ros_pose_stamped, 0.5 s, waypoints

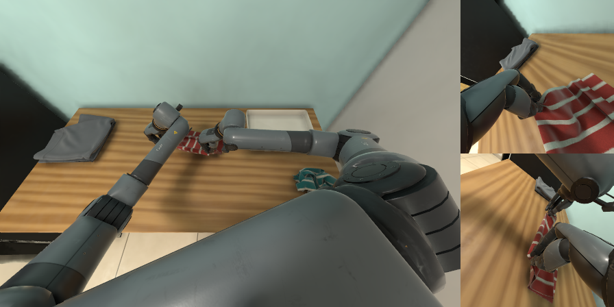R 501 -80 909, 1 2 -100, 61 79 2, 0, tips 16 37 124, 24 50 125, 6 49 126, -13 48 121. L 648 104 905, -1 0 -100, -61 -79 1, 0, tips 13 -38 123, 24 -51 125, 6 -54 126, -13 -47 121. Base. Head -22 58. Camera 114 -26 1487, 49 -20 -85, -38 -93 0
right_pose: {position: {x: 0.5008, y: -0.0801, z: 0.9086}, orientation: {x: 0.323, y: 0.946, z: 0.012, w: 0.001}}
right_gripper: {position: 0.0000}
right_thumb: {thumb_x: 0.0160, thumb_y: 0.0370, thumb_z: 0.1239}
right_index: {index_x: 0.0237, index_y: 0.0501, index_z: 0.1248}
right_middle: {middle_x: 0.0056, middle_y: 0.0494, middle_z: 0.1256}
right_ring: {ring_x: -0.0126, ring_y: 0.0478, ring_z: 0.1213}
left_pose: {position: {x: 0.6481, y: 0.1038, z: 0.9054}, orientation: {x: 0.946, y: -0.324, z: -0.006, w: 0.003}}
left_gripper: {position: 0.0000}
left_thumb: {thumb_x: 0.0130, thumb_y: -0.0383, thumb_z: 0.1233}
left_index: {index_x: 0.0238, index_y: -0.0512, index_z: 0.1251}
left_middle: {middle_x: 0.0056, middle_y: -0.0544, middle_z: 0.1262}
left_ring: {ring_x: -0.0126, ring_y: -0.0474, ring_z: 0.1208}
base: {forward: 0.0000, left: 0.0000, turn_left: 0.000}
head: {pan: -0.385, tilt: 1.011}

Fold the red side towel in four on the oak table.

right_pose: {position: {x: 0.5279, y: -0.1101, z: 0.9574}, orientation: {x: 0.314, y: 0.949, z: -0.001, w: -0.003}}
right_thumb: {thumb_x: 0.0232, thumb_y: 0.0783, thumb_z: 0.1007}
right_index: {index_x: 0.0217, index_y: 0.0268, index_z: 0.1126}
right_middle: {middle_x: 0.0056, middle_y: 0.0350, middle_z: 0.1174}
right_ring: {ring_x: -0.0131, ring_y: 0.0484, ring_z: 0.1211}
left_pose: {position: {x: 0.6763, y: 0.0759, z: 0.9549}, orientation: {x: 0.948, y: -0.320, z: -0.002, w: -0.001}}
left_thumb: {thumb_x: 0.0222, thumb_y: -0.0788, thumb_z: 0.1005}
left_index: {index_x: 0.0220, index_y: -0.0259, index_z: 0.1116}
left_middle: {middle_x: 0.0056, middle_y: -0.0383, middle_z: 0.1172}
left_ring: {ring_x: -0.0122, ring_y: -0.0473, ring_z: 0.1208}
head: {pan: -0.383, tilt: 1.011}
